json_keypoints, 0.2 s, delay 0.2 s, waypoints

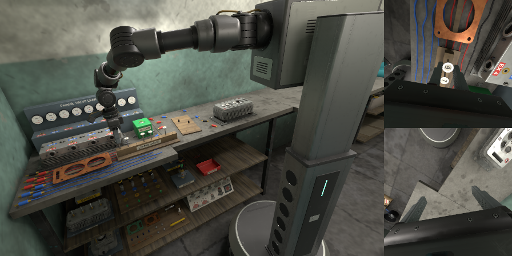R 450 -260 1102, 0 0 -100, 48 88 0, 110. L 263 775 900, 0 0 -100, 97 26 0, 26. Base. Camera -598 597 1341, 87 -19 -45, -24 -97 -6
{"right": {"points": [450.4, -260.3, 1222.5, 419.1, -317.2, 1102.5, 481.1, -202.9, 1102.5]}, "left": {"points": [263.4, 774.7, 1020.0, 285.5, 780.5, 900.0, 241.2, 768.7, 900.1]}, "base": [0.0, 0.0, 0.000]}

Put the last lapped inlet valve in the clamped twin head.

{"right": {"points": [449.7, -260.4, 1222.9, 419.6, -318.2, 1103.0, 479.8, -203.0, 1102.8]}, "left": {"points": [263.4, 774.8, 1035.5, 273.1, 777.3, 915.5, 253.8, 772.3, 915.5]}, "base": [0.4, 0.0, -0.001]}
